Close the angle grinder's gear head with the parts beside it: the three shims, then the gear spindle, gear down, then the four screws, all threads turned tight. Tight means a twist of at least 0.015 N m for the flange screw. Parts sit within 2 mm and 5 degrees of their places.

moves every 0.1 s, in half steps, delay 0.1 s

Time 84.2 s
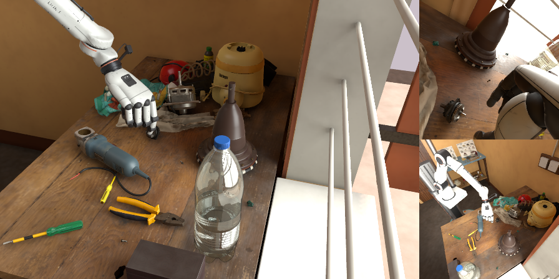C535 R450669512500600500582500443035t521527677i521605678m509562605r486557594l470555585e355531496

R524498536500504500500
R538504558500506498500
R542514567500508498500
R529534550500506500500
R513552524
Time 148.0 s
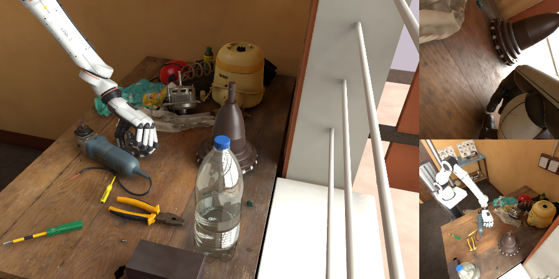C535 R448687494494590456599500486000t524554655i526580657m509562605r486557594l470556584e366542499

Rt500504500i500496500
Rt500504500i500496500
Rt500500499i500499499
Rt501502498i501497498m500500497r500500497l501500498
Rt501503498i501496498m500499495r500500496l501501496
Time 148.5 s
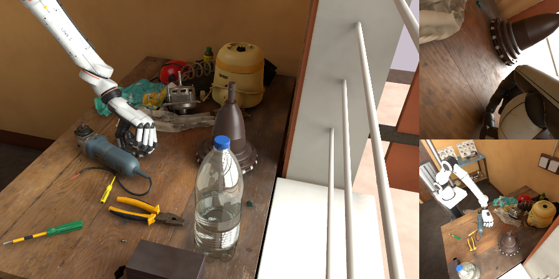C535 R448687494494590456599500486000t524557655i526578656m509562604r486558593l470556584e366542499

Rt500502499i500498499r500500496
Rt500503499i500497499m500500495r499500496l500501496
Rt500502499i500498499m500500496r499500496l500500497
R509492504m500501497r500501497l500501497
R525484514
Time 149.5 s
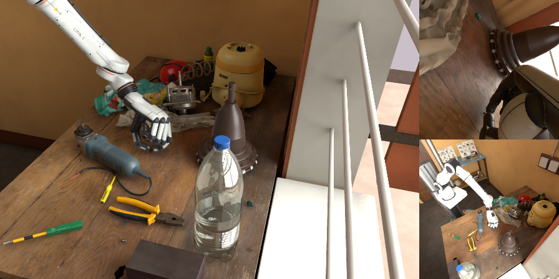C535 R462685501493590456599500486000t524556655i526578656m509562597r486558586l470557578e370549501

R529506515
R515506508
hold
hold
hold
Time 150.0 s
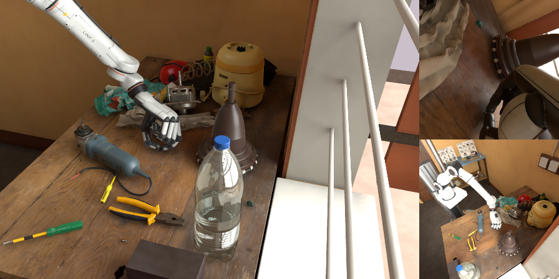C535 R466687504494590456599500486000t524556655i526578656m509562597r486558586l470557578e372552502

hold
R500500500
R500502500
R499504498
hold
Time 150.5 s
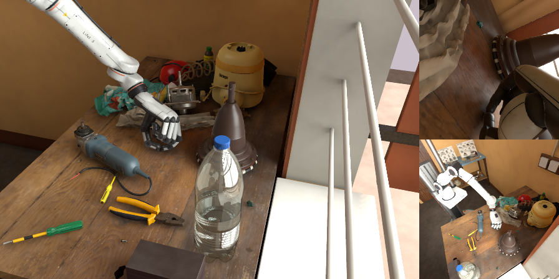C535 R466687504494590456599500486000t524556655i526578656m509562597r486558586l470557578e372552502

R499498498
hold
hold
hold
hold
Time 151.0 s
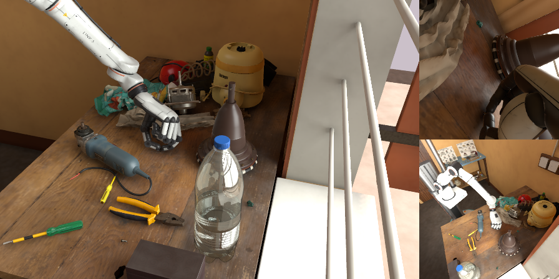C535 R466687504494590456599500486000t524556655i526578656m509562597r486558586l470557578e372552502

hold
Ri500499500
Rt500501500i500499500
Rt500499500i500501500
Rt500498500i500502500
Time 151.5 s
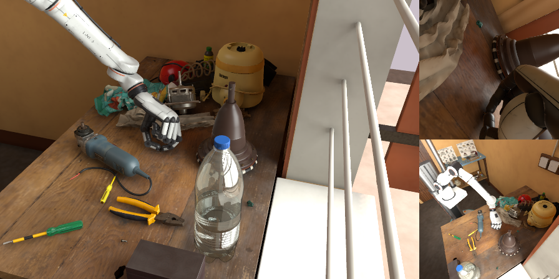C535 R466687504494590456599500486000t524556655i526578657m509562597r486558586l470557578e372552502

Rt500497500i500503500
Rt500495500i499505500m500500501r500500501l500500501
Rt500493500i499508500m500500503r500500503l500499502
Ri499506500r500498504l501498504
Ri499502500m499500503r500498504l501498504
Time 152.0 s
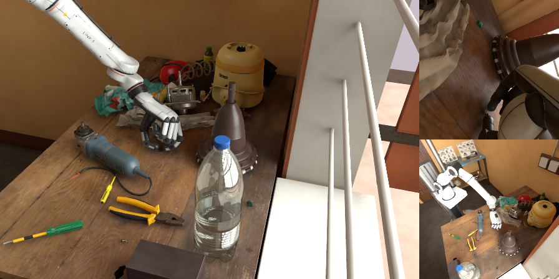C535 R466687504494590456599500486004t524548655i525586656m509562599r486557589l470556580e372552502

Rm499500503r499500503l500500502
Rm500500503r499500503l500500502
Rm500500503l500500502
Rm500500503r500500502
Rm500500503
hold
R497492497504500501500
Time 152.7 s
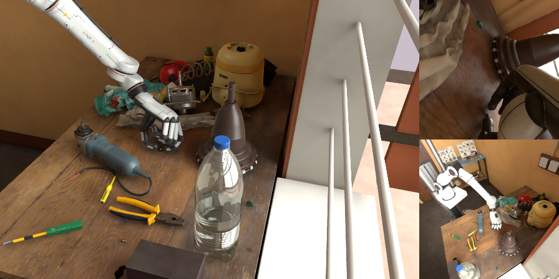C535 R466687504494590456599500486005t524547655i525586657m509561605r486557593l469555584e372552502

R497478493511498498500
R499468487521494497500
R498476481536492496500
R497488477546490496500
R497494477546490496500
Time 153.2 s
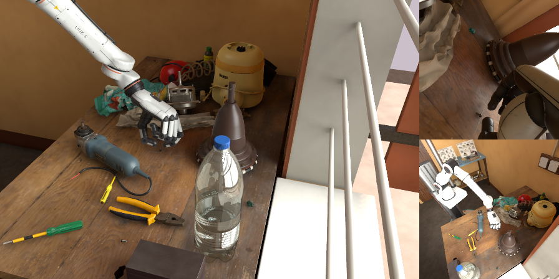C535 R466683502498597474600499491005t524547655i525586657m509561605r486557594l469555584e368542492

R496496481540492497500
R497498487529494499500
R496498491520496501500
R497498493514498501500
R497498493510498500500
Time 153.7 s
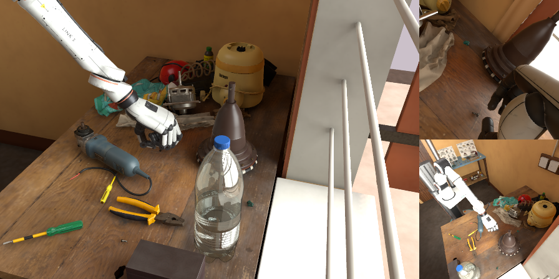C535 R466682500500600502600500497005t524547655i525586657m509561605r486557594l469555584e368539482

R497498495508498500500
hold
R499498498504500499500
hold
hold
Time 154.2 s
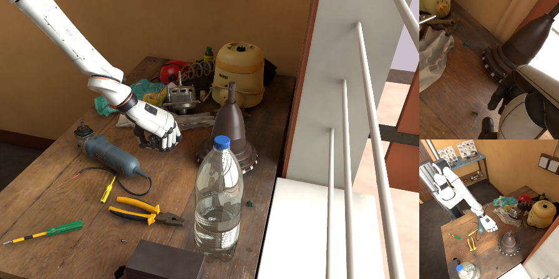C535 R466682499500600507600500498005t524547655i525586657m509561605r486557594l469555584e368539481

hold
hold
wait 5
R499500498502500499500
hold
hold
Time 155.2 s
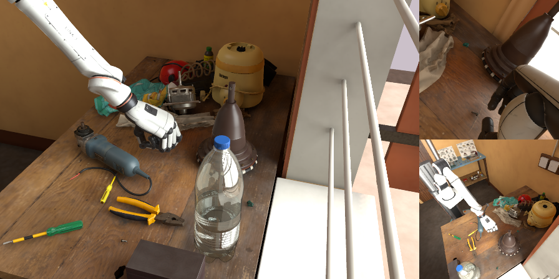C535 R466682499500600507600500498005t524547655i525586657m509561605r486557594l469555584e368539481

hold
hold
R496498499502498499500
hold
R499498498
hold
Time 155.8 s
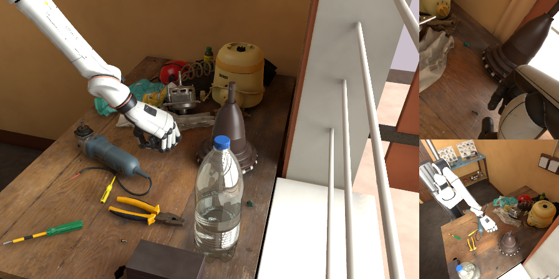C535 R466682499500600508600500499005t524547655i525586657m509561605r486557594l469555584e368539480

hold
hold
R498498500502500500500
hold
R500496500502502500500
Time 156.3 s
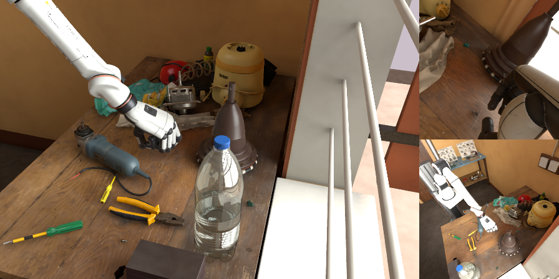C535 R466682500500600509600500499005t524547655i525586657m509561605r486557594l469555584e368539480

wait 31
R499498498
hold
hold
hold
hold
hold
hold
hold
hold
hold
hold
hold
hold
hold
hold
hold
hold
hold
hold
hold
hold
hold
hold
hold
hold
hold
hold
R498496500
R498494500
R498492500498500500500
